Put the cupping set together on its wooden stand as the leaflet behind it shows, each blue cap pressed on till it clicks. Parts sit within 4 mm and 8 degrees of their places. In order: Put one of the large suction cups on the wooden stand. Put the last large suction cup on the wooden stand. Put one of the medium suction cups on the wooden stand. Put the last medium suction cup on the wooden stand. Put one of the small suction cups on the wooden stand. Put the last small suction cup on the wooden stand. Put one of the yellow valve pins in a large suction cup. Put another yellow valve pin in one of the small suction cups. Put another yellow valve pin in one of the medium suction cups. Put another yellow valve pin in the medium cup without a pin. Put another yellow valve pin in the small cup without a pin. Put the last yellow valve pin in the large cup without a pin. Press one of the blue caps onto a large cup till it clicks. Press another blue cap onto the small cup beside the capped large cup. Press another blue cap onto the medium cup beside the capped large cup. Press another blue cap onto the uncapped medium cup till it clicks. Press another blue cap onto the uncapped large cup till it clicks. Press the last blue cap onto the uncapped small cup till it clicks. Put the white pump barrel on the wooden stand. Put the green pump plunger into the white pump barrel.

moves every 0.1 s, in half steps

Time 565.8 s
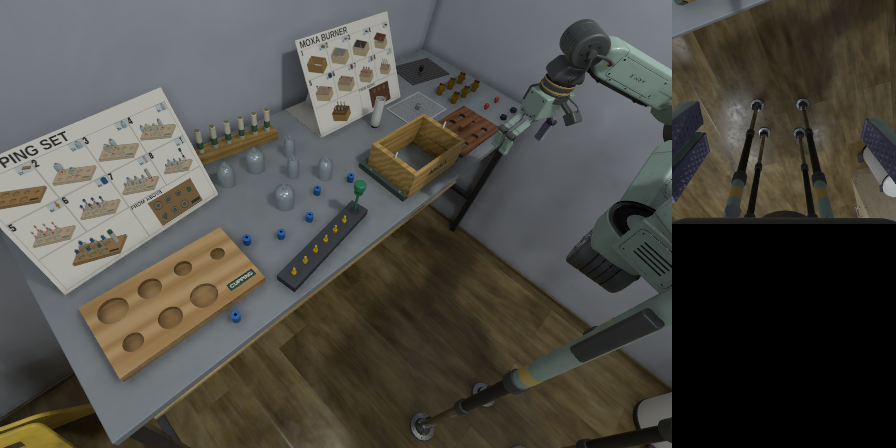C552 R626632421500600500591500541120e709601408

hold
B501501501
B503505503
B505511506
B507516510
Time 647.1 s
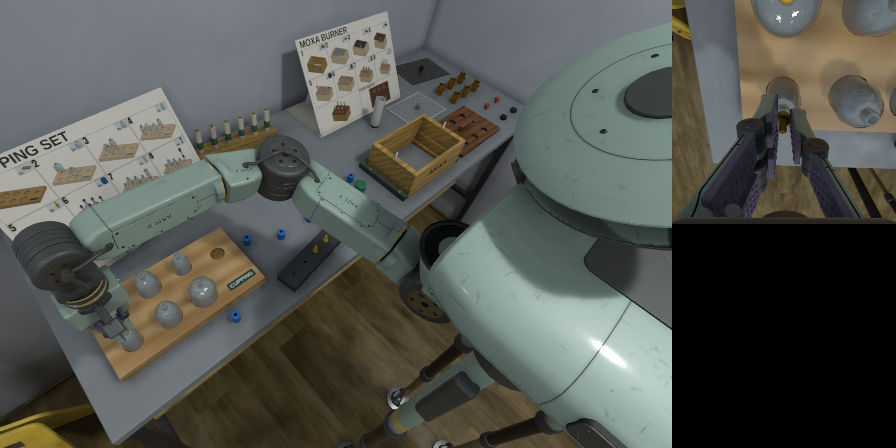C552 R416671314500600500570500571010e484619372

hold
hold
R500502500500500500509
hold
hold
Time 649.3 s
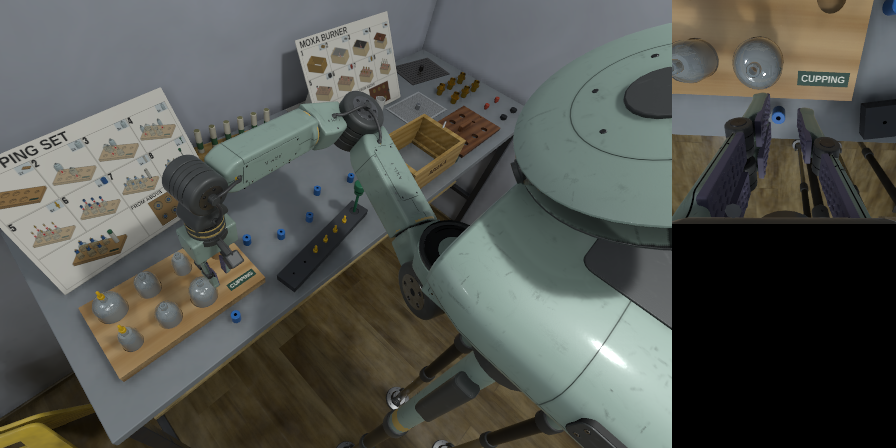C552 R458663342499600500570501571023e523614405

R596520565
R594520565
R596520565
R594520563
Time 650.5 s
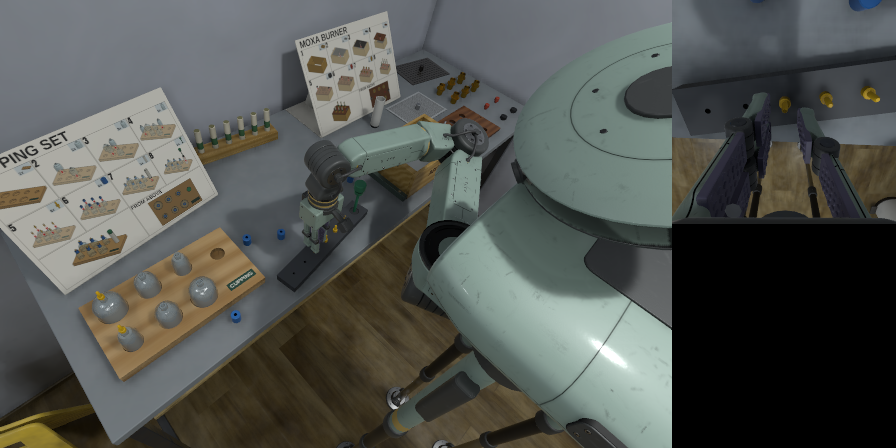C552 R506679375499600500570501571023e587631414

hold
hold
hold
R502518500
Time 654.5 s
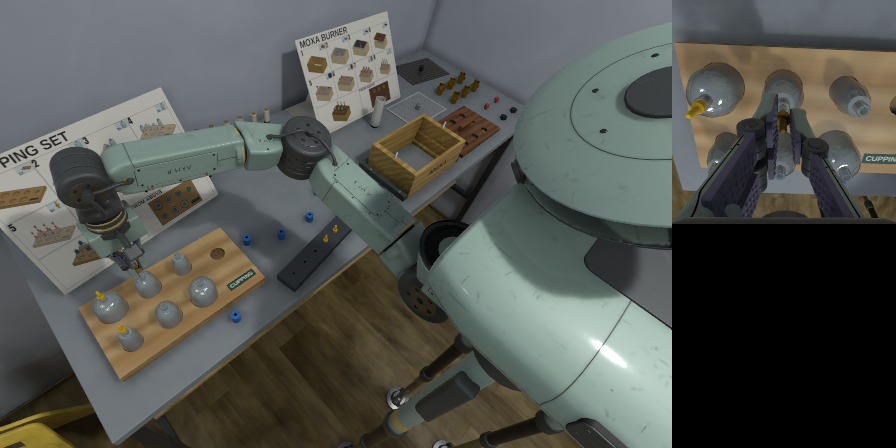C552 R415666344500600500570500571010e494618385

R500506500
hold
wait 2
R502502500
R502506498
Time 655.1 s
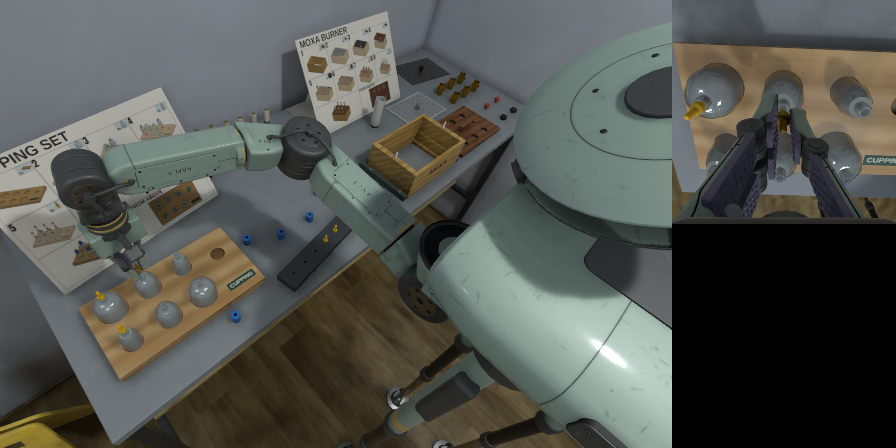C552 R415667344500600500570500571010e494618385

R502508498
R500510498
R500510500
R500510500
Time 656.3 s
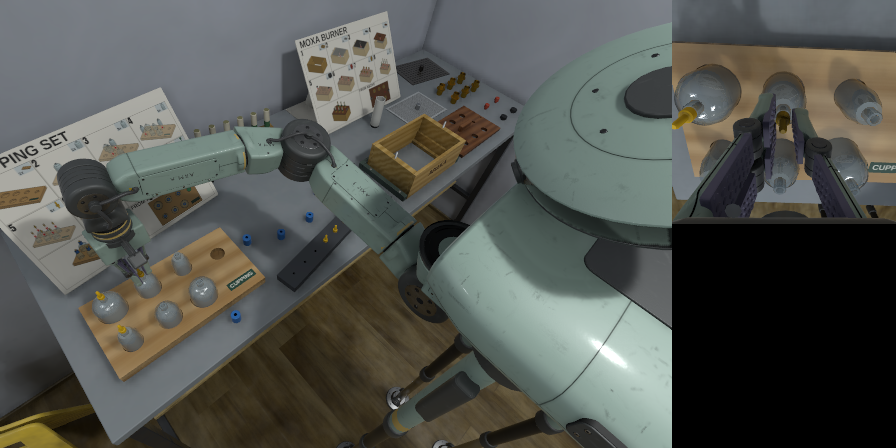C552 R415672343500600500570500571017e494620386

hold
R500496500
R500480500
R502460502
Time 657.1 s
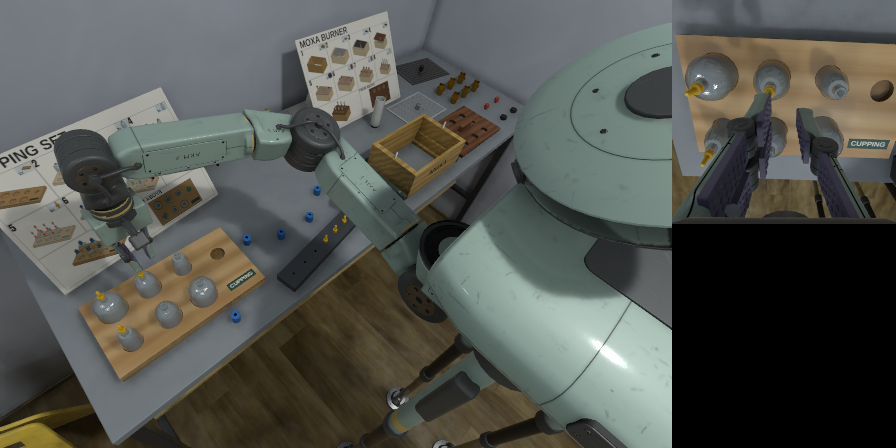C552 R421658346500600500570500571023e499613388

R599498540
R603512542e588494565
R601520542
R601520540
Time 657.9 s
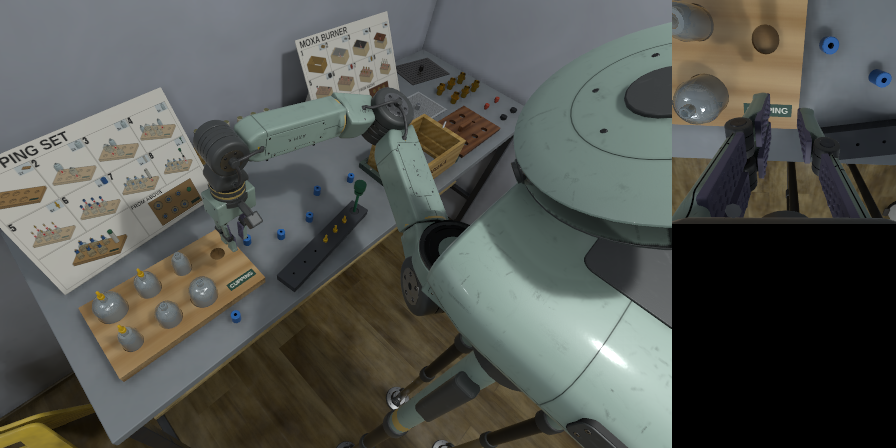C552 R464663364499600500570501571023e540615412

R601520540
R602520540
R603520540
R603520542
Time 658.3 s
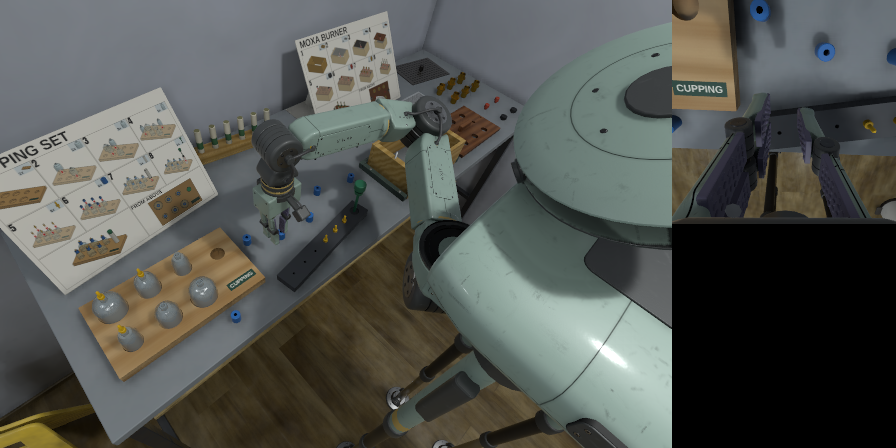C552 R486667372499600500570501571023e564621416

R603520542e624526491
R601522542e631502472
R590532537e618502465
R572540528e589526473
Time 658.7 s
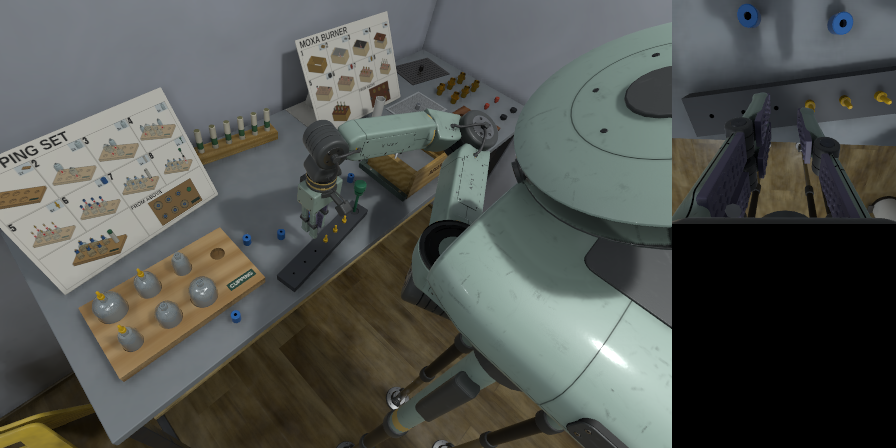C552 R506672381499600500570501571023e591624412

R543542518e551534485
R519536509e522518493
R506520502e504506498
R502506500
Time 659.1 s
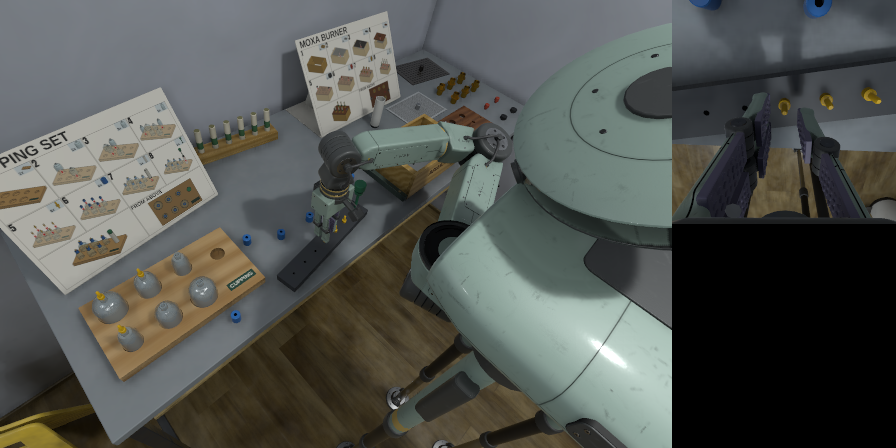C552 R512680383500600500570500571023e598629409

hold
hold
R500518502
R500536502
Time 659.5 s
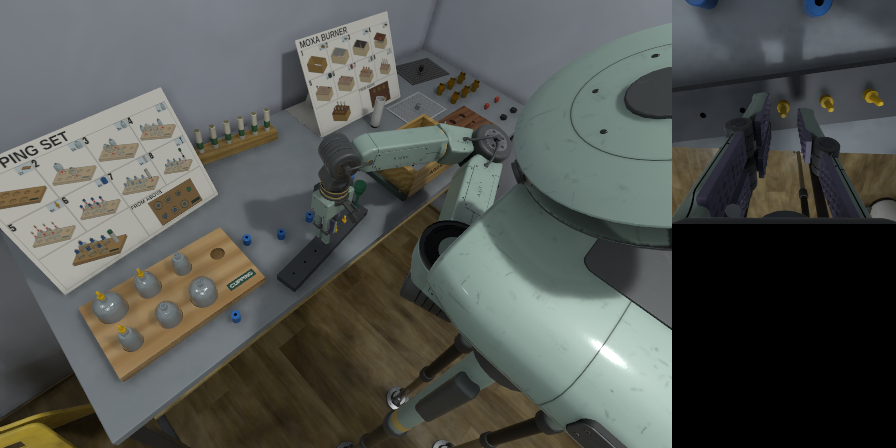C552 R512682383500600500570500571023e598630410

R500540500
R500530500
R502518500
hold
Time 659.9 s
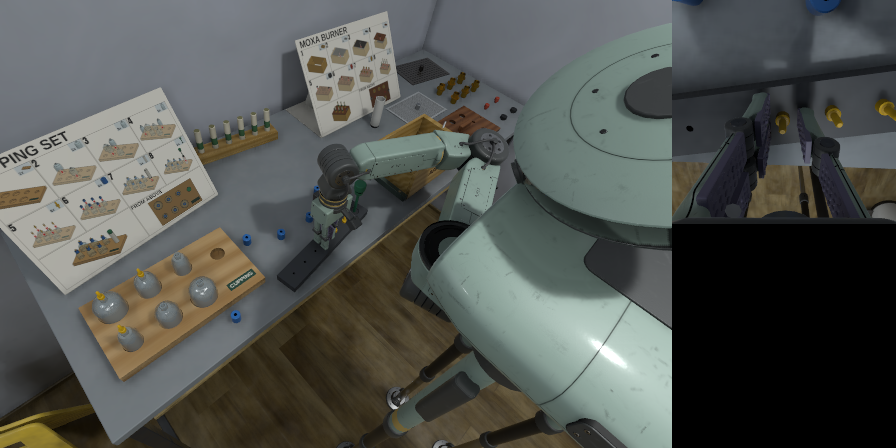C552 R512688383500600500570500571023e599633410

hold
R500502500500500500490
R500502500500500500490
R500502500500500500490
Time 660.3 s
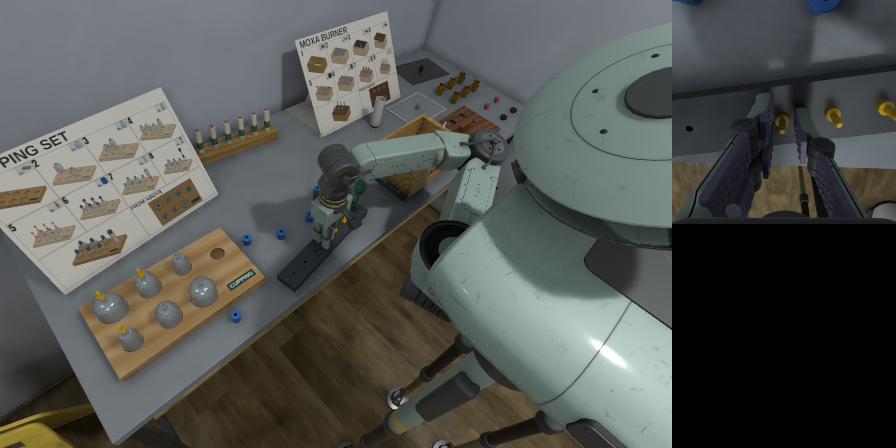C552 R513688383500600500570500571013e599633410

R500500500500500500492
hold
hold
R500496500500500500497
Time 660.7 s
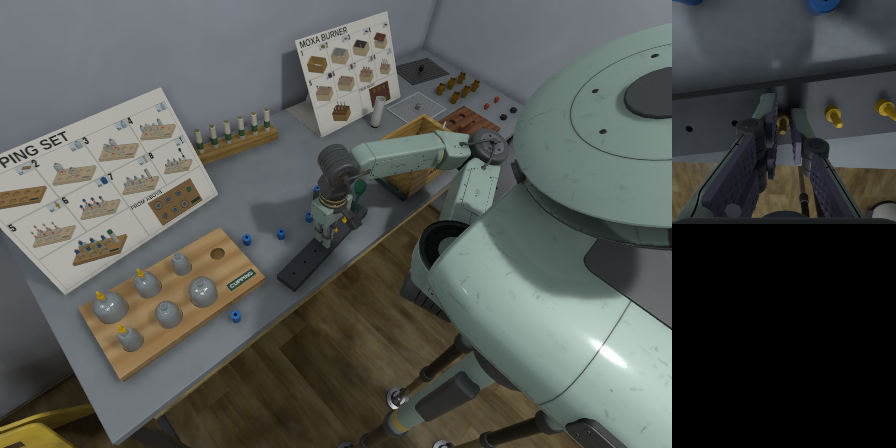C552 R513688383500600500570500571010e599633410

R500480500
R496458498
R481438487
R462430474
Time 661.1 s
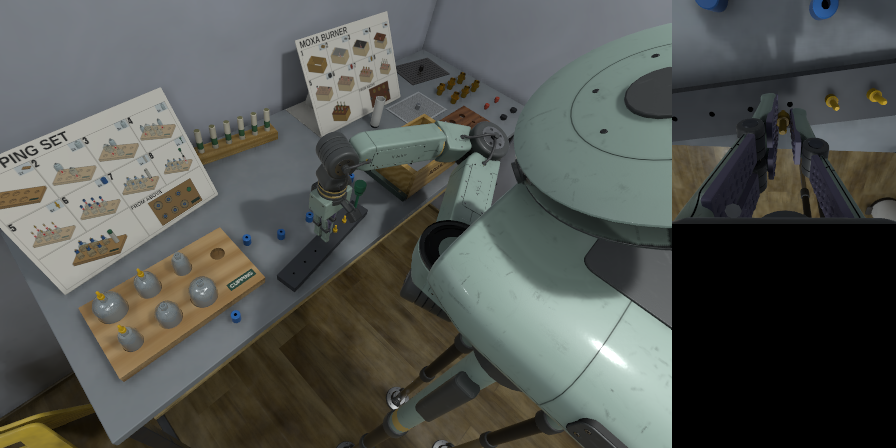C552 R510678382499600500570500571010e597629410

R437442458
R417458445
R408474437
R408482437
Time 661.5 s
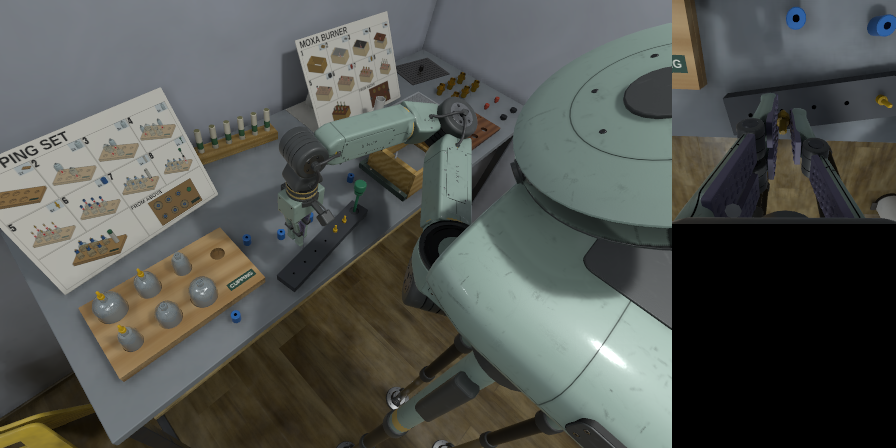C552 R493669370500600500570500571010e574618414

R408484435
R406484435
R406486437
R406484435e377500479
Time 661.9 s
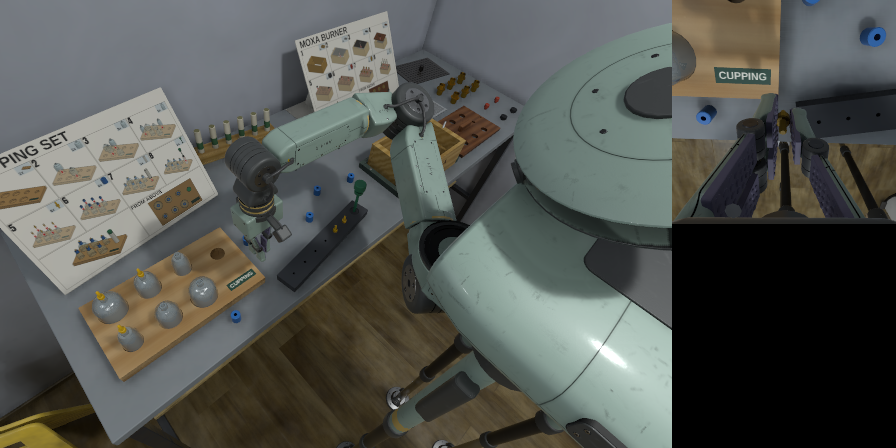C552 R473666356501600500570499571010e547611412

R408484437e380508473
R408486437
R408486437
R408484437
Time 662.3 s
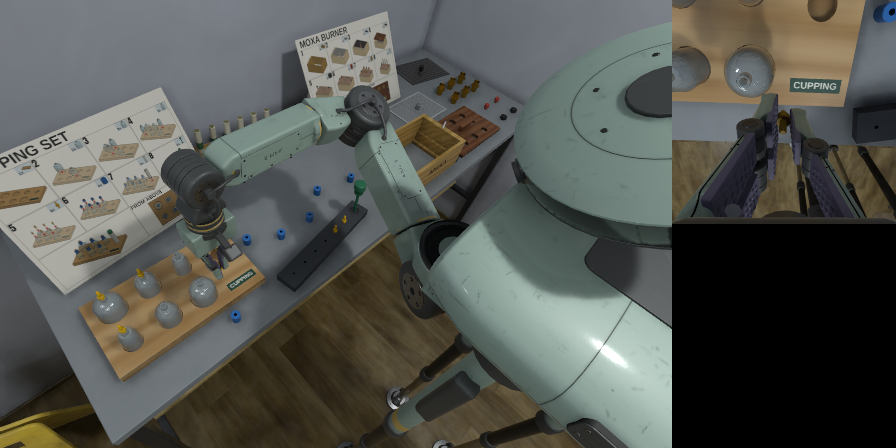C552 R453662343501600500570499571010e522610404

R408484437
R408488439
R415500445
R429514454
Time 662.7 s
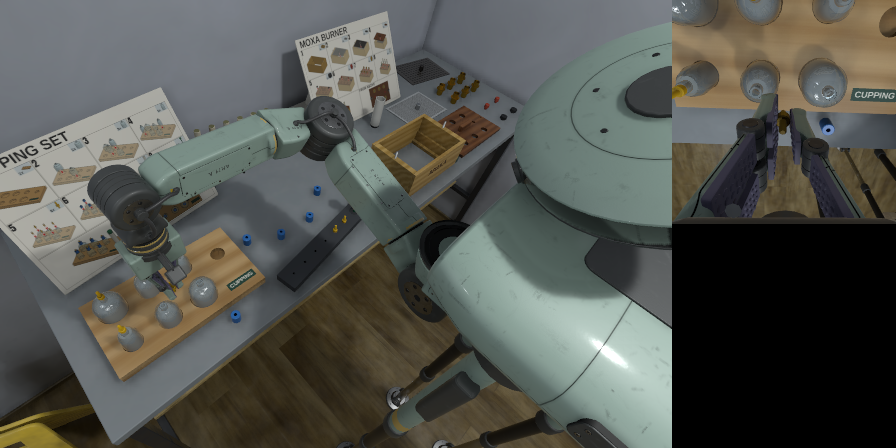C552 R435661330501600500570499571010e504609390

R456528472
R477532487
R492526498
R498516500
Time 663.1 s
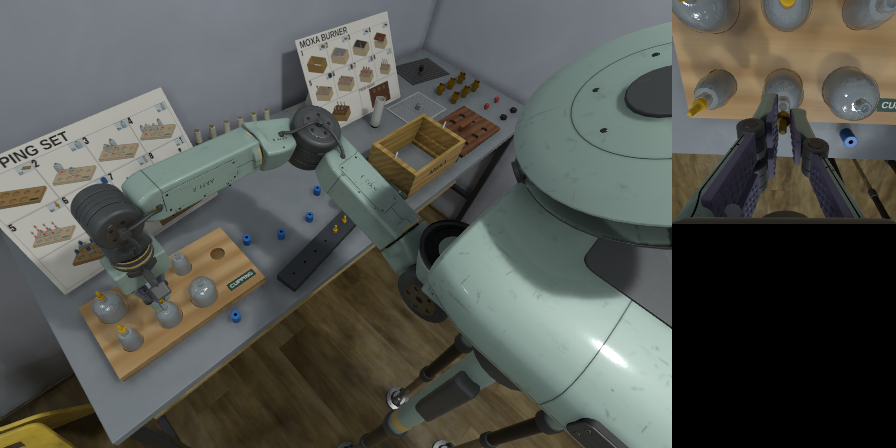C552 R430666327500600500570500571010e498612386

hold
R500504502
R500502502
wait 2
R500502500
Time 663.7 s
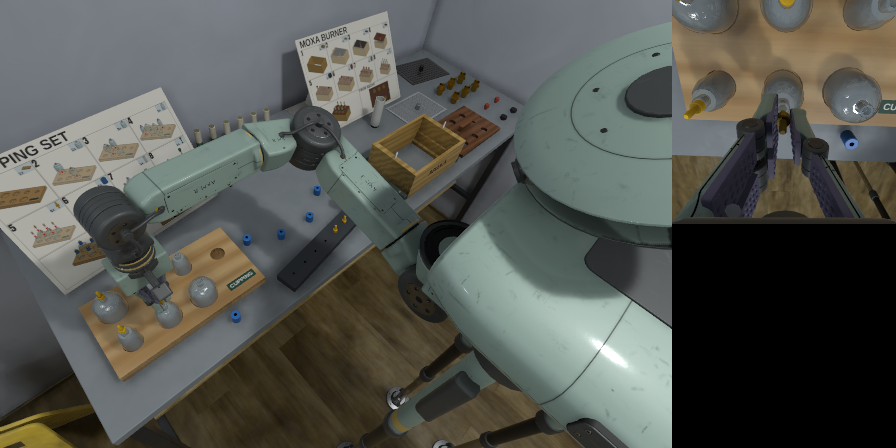C552 R430667327500600500570500571010e498613387

R500506500
R500510500
R500510500
R500510500
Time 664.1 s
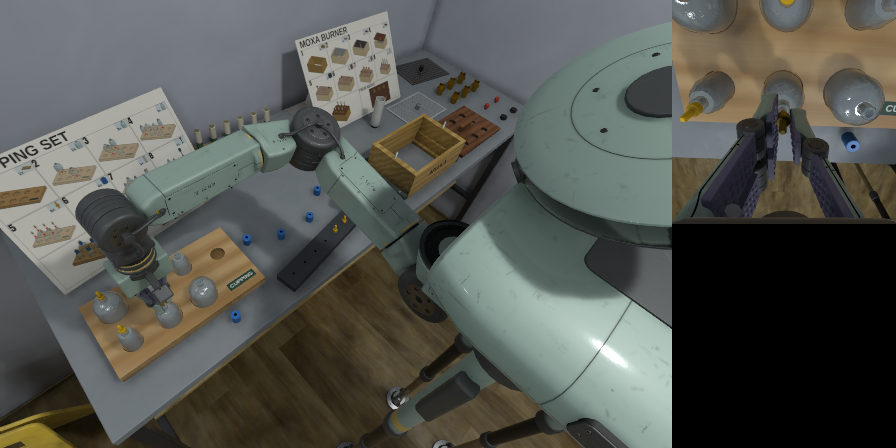C552 R430669327500600500570500571010e498614387

R500510500
R500510500
R500510500
R500508500
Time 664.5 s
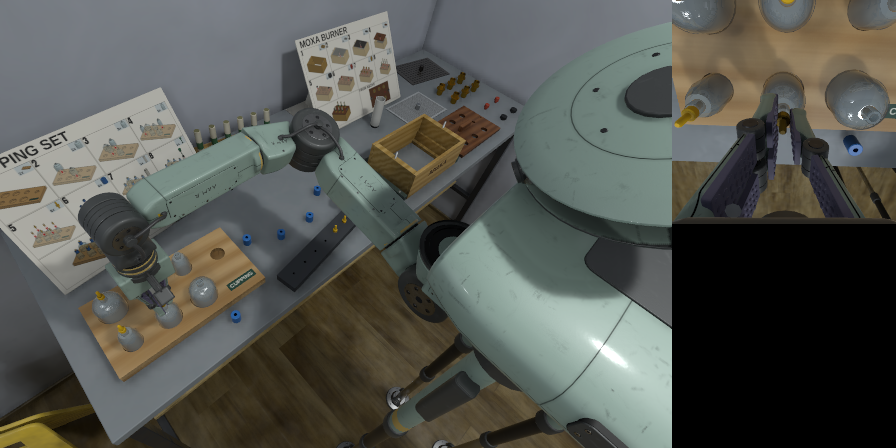C552 R430671327500600500570500571010e498615387

hold
R500502500
hold
hold
R500500500500500500509
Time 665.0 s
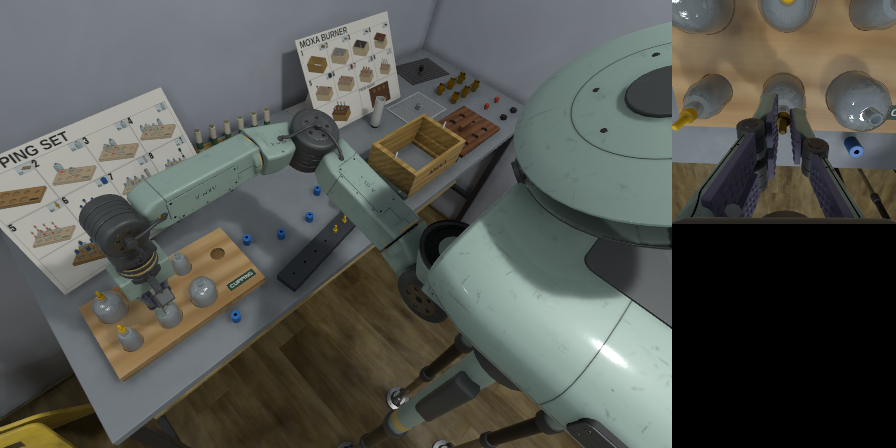C552 R430672327500600500570500571010e498615387

hold
hold
hold
R500488500
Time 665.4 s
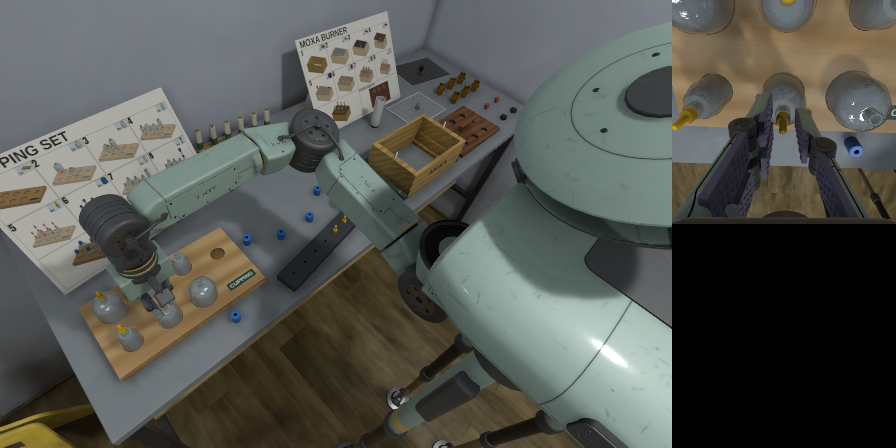C552 R430671327500600500570500571019e498615387

R500468500
R506448504
R517432511
R538440528500500500504
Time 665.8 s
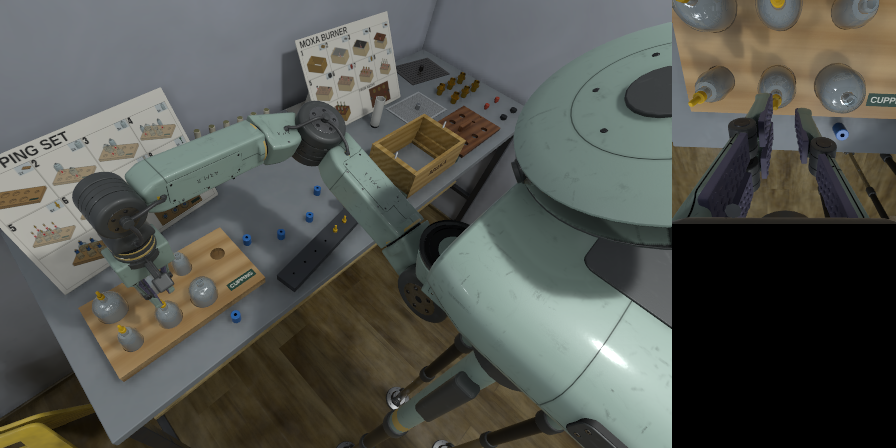C552 R433660329500600500570500571019e500610387

R565466546
R584490561
R592508569
R594518569
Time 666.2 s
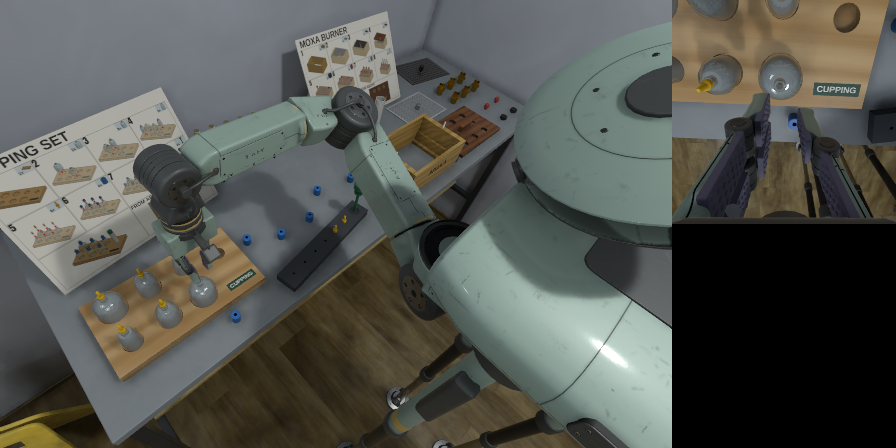C552 R450658342499600500570501571023e516609399

R592520567
R590520567e601512548
R592520567
R592520567
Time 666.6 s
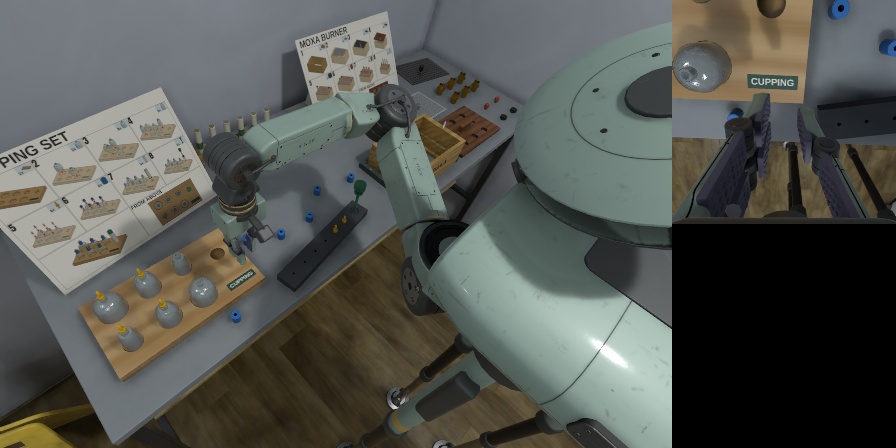C552 R470662356499600500570501571023e538612410

R594520569
R594520569
R592520567
R590520567
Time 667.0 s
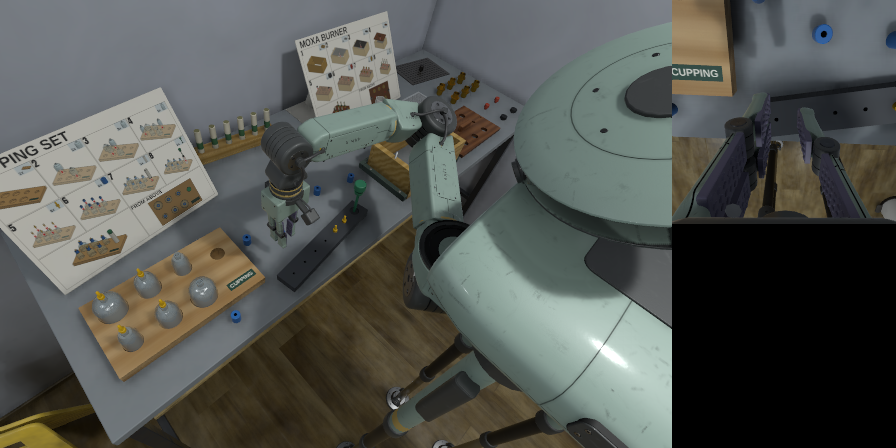C552 R490666370499600500570501571023e563619416

R590520567e630518488
R590518565e631502472
R592518567e626518467
R588526563e614532463
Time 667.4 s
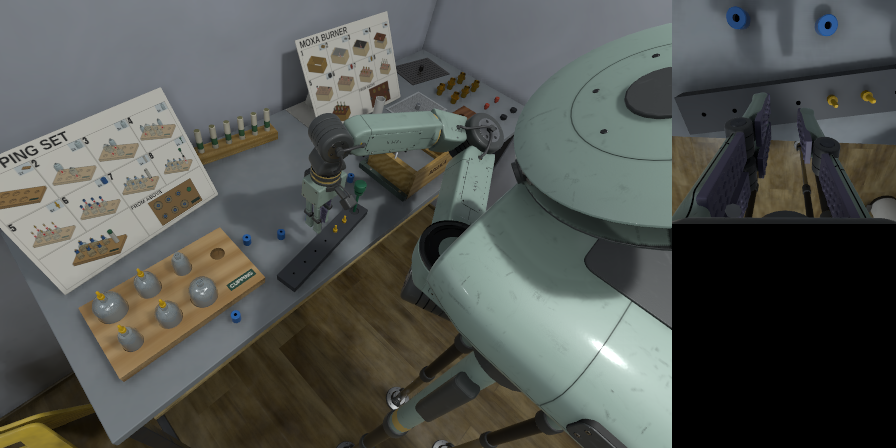C552 R509670384499600500570501571023e591624411

R575538554e600508454
R552542539e570500462
R529538520
R508528508
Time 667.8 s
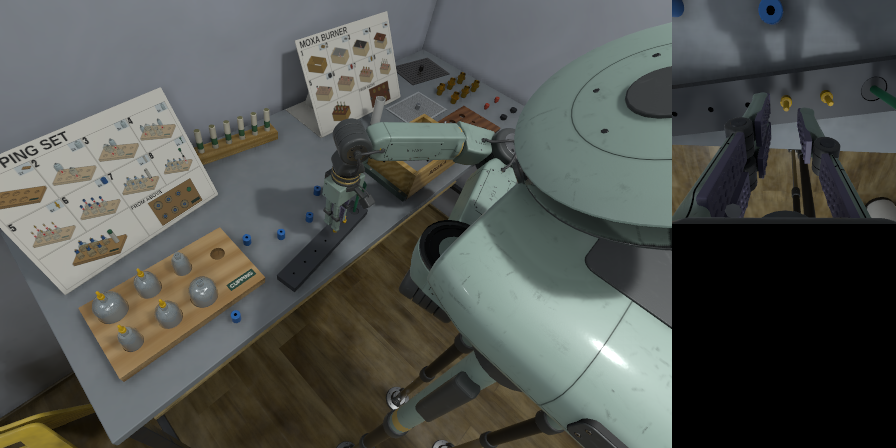C552 R519679391499600499570501571023e608627404

R502514502
hold
hold
hold
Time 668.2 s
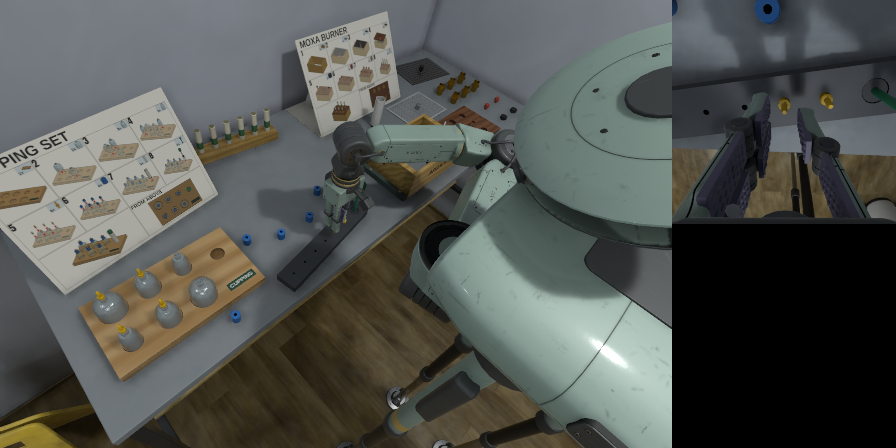C552 R519679391500600500570500571023e608628404

R500520502
R500538502
R500540502
R500530500
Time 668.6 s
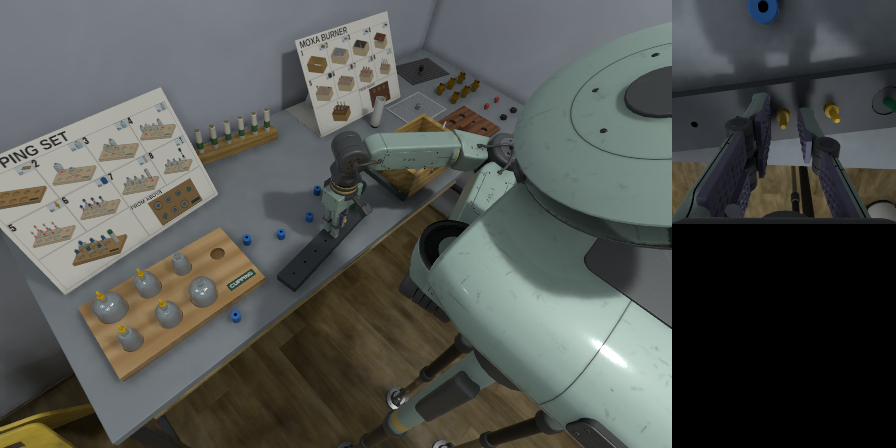C552 R519686392500600500570500571023e608631405

R500516500
hold
hold
R500500500500500500490
R500502500500500500486
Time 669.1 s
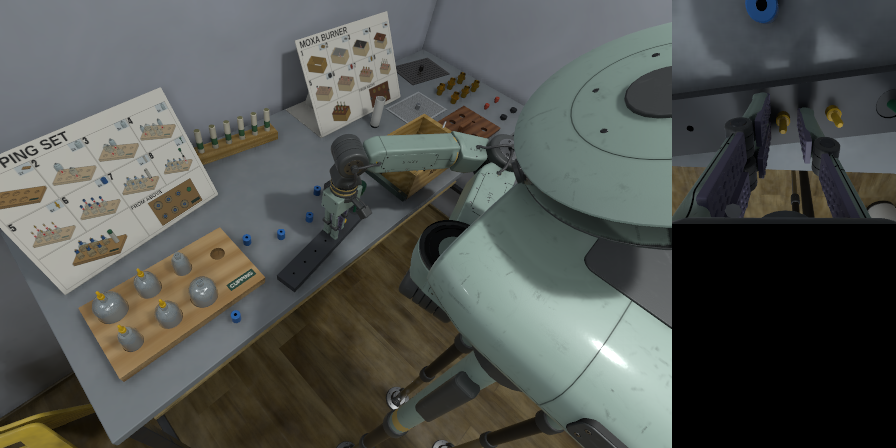C552 R519688392500600500570500571022e608632405

hold
hold
hold
hold
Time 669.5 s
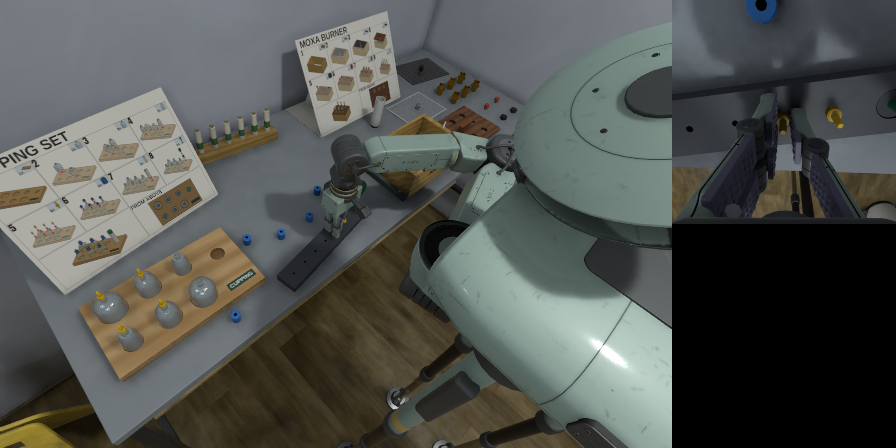C552 R519688392500600500570500571010e608632405

R500496500500500500497
R500480500
R496460498
R482440493
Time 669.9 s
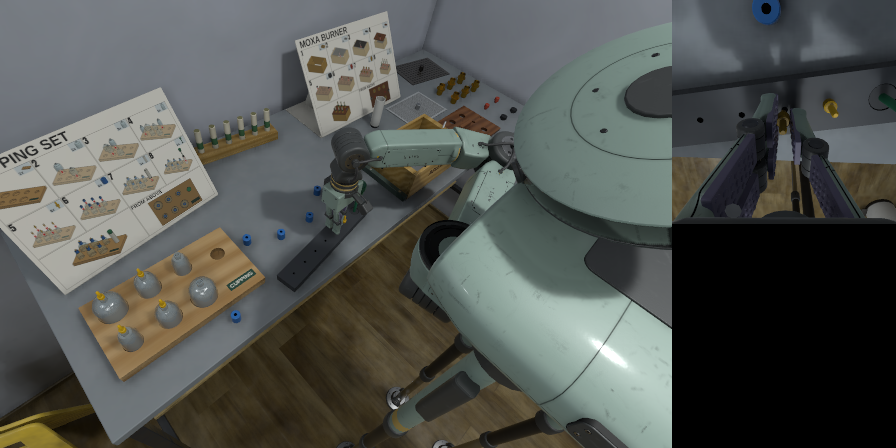C552 R518682391500600500570500571010e608630405

R461430484
R432440474
R414460467
R402474464
